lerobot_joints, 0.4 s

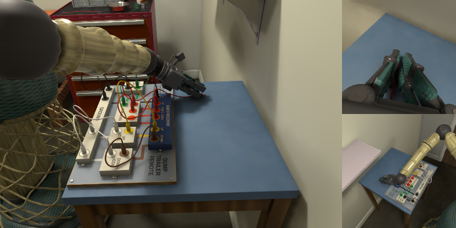R joints 104 24 61 119 28 57 100, 743 109 31, 73 34 -59, 42 -91 0, 10. Torso joints 511. Camera 850 -690 493, -21 79 -58, 97 23 -3
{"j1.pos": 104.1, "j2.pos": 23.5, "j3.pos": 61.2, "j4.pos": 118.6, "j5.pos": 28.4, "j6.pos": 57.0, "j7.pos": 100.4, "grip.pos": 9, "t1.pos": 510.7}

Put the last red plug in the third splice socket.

{"j1.pos": 114.9, "j2.pos": 26.3, "j3.pos": 60.3, "j4.pos": 120.5, "j5.pos": 48.1, "j6.pos": 49.1, "j7.pos": 88.4, "grip.pos": 0, "t1.pos": 510.8}
